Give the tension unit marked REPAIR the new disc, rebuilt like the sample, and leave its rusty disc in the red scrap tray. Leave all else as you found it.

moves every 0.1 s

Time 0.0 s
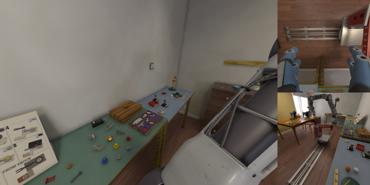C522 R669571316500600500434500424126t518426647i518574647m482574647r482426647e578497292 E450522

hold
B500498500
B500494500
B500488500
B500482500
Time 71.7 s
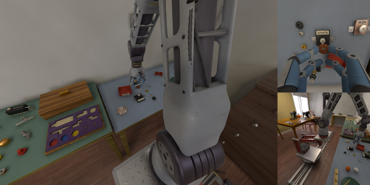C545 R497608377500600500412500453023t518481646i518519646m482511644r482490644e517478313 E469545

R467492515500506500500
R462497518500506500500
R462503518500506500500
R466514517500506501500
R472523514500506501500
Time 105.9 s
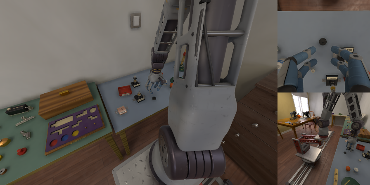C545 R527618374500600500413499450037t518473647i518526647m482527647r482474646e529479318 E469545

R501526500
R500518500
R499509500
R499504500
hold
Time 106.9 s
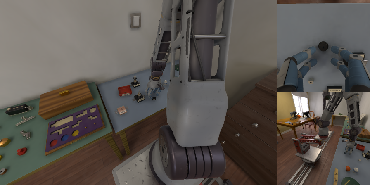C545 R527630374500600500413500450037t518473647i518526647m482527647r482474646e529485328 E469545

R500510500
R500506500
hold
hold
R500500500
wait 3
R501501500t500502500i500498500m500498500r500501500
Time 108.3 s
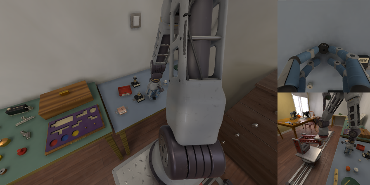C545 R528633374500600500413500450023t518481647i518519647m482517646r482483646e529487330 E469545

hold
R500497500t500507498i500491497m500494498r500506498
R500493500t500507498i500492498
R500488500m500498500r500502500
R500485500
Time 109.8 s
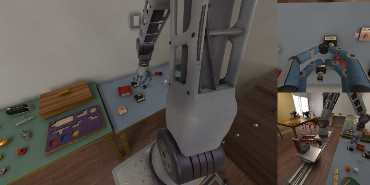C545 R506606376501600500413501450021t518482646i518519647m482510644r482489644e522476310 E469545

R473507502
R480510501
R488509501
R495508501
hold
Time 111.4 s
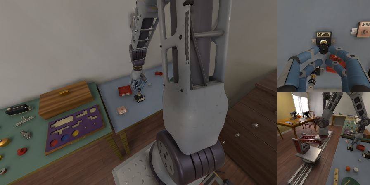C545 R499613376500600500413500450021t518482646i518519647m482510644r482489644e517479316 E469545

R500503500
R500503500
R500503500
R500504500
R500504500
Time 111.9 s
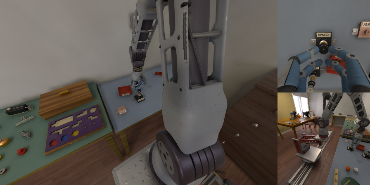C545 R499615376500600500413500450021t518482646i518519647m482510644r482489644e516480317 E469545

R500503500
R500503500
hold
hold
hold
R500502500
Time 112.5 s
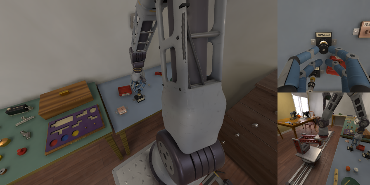C545 R499616376500600500413500450021t518482646i518519647m482510644r482489644e516480318 E469545

R500504500t500504499i500493498
R500504500t500501500i500498499
R500503500t500499500i500501500
Rm500501500r500499500
Ri500501500m500502500r500498500
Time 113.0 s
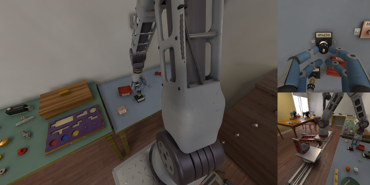C545 R499617376500600500413500450024t518480647i518520647m482511644r482489644e516481319 E469545

Rt500499500i500501500
Rt500497500i500503500m500504500r500496500
Rt500493500i500506500m500510501r500490501
Rm500512502r500489502
Rt500499500i500500499m500507502r500494502
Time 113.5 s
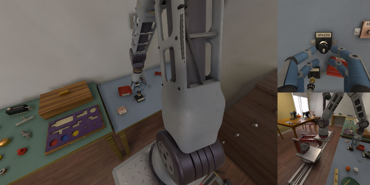C545 R499617376500600500413500450036t518474647i518525647m482521645r482479645e516481319 E469545

R500499500t500502500i500499500m500504502r500497502
R500496500r500498501
R500493500
R500490500m500501500
R500487500
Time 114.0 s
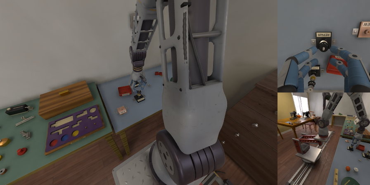C545 R499614376500600500413500450032t518476647i518524647m482523647r482476646e516480317 E469545

R500486500
R502486503
R506485509
R512486520
R520490532500501500500
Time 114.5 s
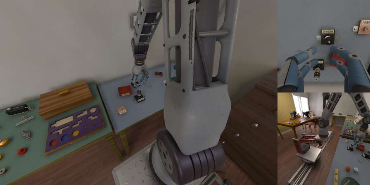C545 R503606382500600500413500450032t518476647i518524647m482524647r482476646e519478314 E469545

R525495540
R526498542
R526503541
R526508540
R522518536
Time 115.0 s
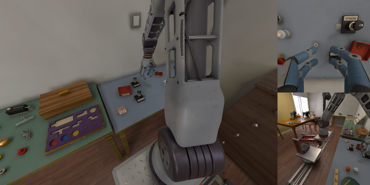C545 R517608405500600500413500451032t518476647i518524647m482524647r482476646e524486328 E469545

R517530528501500500500
R511536517
R505535507
R501528502
R500520500
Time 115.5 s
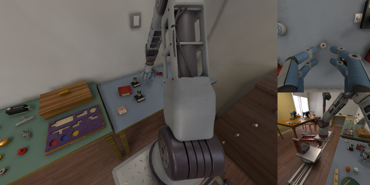C545 R521625411500600500413500451032t518476647i518524647m482524647r482476646e526496342 E469545

R500511500
hold
hold
R499501499
R500505500
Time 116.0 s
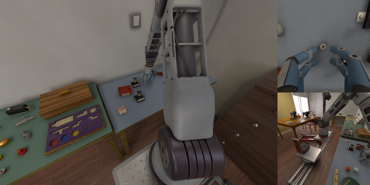C545 R521627411500600500413500451032t518476647i518524647m482524647r482476646e526497343 E469545

R500509500
R500512500
R500512500
R500510501
R501506501
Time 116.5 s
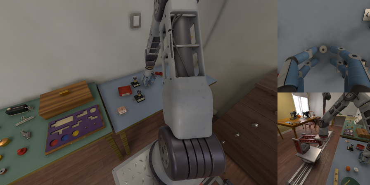C545 R521633411500600500413500451032t518476647i518524647m482524647r482476646e525500346 E469545

R500503500
R500501500
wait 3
Rt500502500i500498500m500498500r500501500
R500501500t500505500i500494500m500495500r500505500
Rt500508500i500491500m500492500r500508500
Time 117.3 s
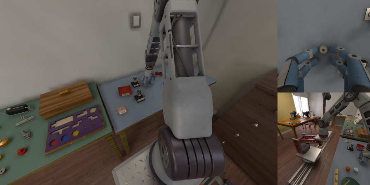C545 R521633411500600500413500451028t518478647i518522647m482522647r482477646e525501346 E469545

Rt500507500m500490500r500511500
Rt500505500i500494500m500495500r500505500
Rt500500499i500499500m500495500r500505500
Rt500504499i500494498m500497499r500503499
Rt500508497i500488495m500491496r500509496
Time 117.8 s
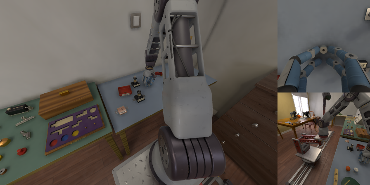C545 R521633411500600500413500451018t518483647i518517647m482513647r482487646e525501346 E469545

Rt500513495i500482492m500486493r500514493
hold
R500499500500499500500t500512495i500482493
R500497500500497500500t500508498i500488496m500497500r500502500
R500494500500494500500t500505498i500492497m500501501r500498501
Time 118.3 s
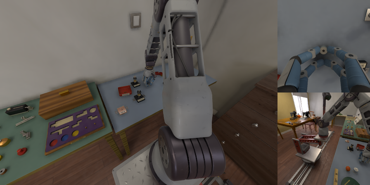C545 R521633411500600500414500449015t518485646i518515646m482506643r482494643e525501346 E469545

R500489500500489500500
R500485500500485500500t500506498
R500481500500484500500
R500477500500484500500
R500471499500484500500
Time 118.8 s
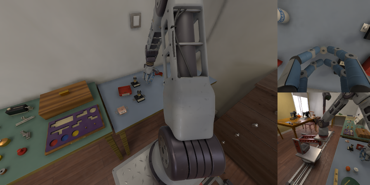C545 R521624411500600501430500429016t518484647i518516646m482507644r482492644e526496342 E469545

R499468497500484500500
R495466491500484500500
R489467483499484500500
R482474473499485500500
R478484465500485500500
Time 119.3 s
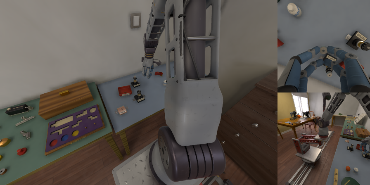C545 R516607404499600500454500411016t518484647i518516646m482507644r482492644e524486329 E469545

R476493461500484500500
R476498460500484500500
R476501462500484500500
R477501463499484500500t500507498m500499500r500501500
R479503468499484500500i500492498m500501500
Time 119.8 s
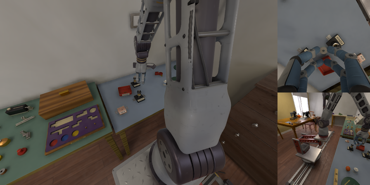C545 R503606383500600500483500401016t518484647i518516646m482507644r482492644e520478315 E469545

R483504473500484500500
R487507479500485500500
R491508484499487500500t500506498i500490497
R494508491499492500500
R497507495
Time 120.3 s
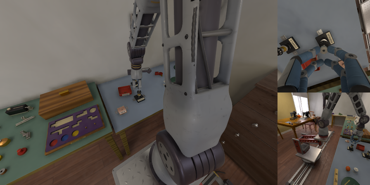C545 R497609372500600500508500400016t518485647i518516647m482508644r482493644e517477311 E469545

R499505498500500501500
R500502500
hold
hold
hold
R501502501
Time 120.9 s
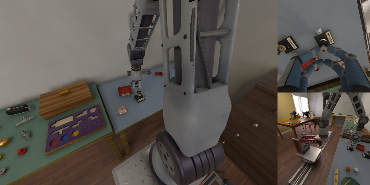C545 R496610372499600500508500400016t518485647i518516647m482508644r482493644e517477312 E469545

R501504501
R501504501
R501504500
R500503500
R500503500
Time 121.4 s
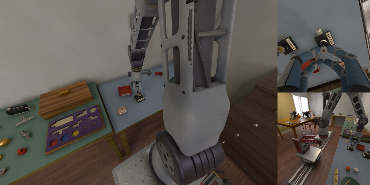C545 R497612372499600500508500400016t518485647i518516647m482508644r482493644e516478313 E469545

R500503500
R500503500
R500502500
R500502500
R500503500
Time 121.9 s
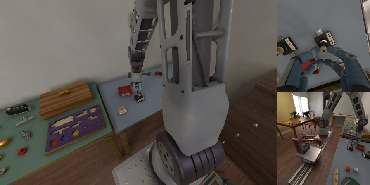C545 R497614372499600500508500400016t518485647i518516647m482508644r482493644e516478314 E469545

R500503500
R500502500
R500503500t500507497i500489496m500497499r500501499
R500500500t500509496i500486495m500495498r500504498
Rm500494498r500505498
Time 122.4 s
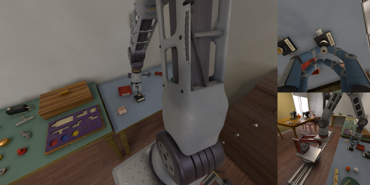C545 R497614372500600500508500400015t519485647i518516647m482507644r482493643e516479315 E469545

hold
hold
hold
hold
R500500502500515500500t500505498i500491497m500501500r500499500
R500500505500532500500
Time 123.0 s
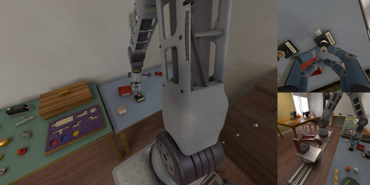C545 R497614373499600500492500400015t519485646i518516647m482507644r482493644e516479315 E469545

R501500506500545500500
R503500507500553500500t500506498i500490497m500499500r500501500
R505501507500557500500t500508497i500489496m500497499r500503499
R506501506500558500500t500509496i500487495m500496498r500504498
R507500504500558500500t500510497i500485495m500495498r500505498
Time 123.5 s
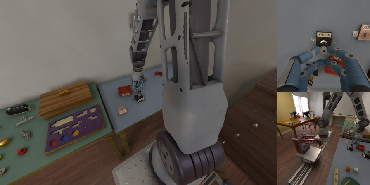C545 R499614376500600500411500454015t518485646i518516647m482507643r482493643e517479317 E469545

R508500503500558500500t500510496i500483493m500493497r500507497
R508500501500558500500t500511496i500482493m500492497r500508497
R508501499500558500500t500511495
R508500497500558500500
R507500496500558500500
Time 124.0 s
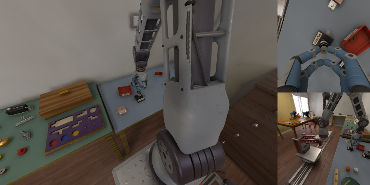C545 R503614376500600500418500558014t519486646i518516647m482506644r482494643e518479316 E469545

R506501494500558500500
R505500493500558500500
R503500492500558500500
R501500492500558500500
R500500492500557500500
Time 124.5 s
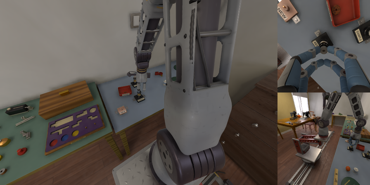C545 R505614372500600500514500599014t519486646i518516647m482506644r482494643e519478314 E469545

R498501492500557500500
R496501492500558500500
R495500493500558500500
R494500495500558501500
R493500496500558501500
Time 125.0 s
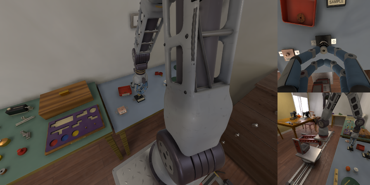C545 R502615369500600500594500534014t519485646i518515647m482506644r482494643e519477312 E469545

R492500498499558500500
R491501499499558500500
R492501501500558500500
R493500503500557500500
R494500504500549500500
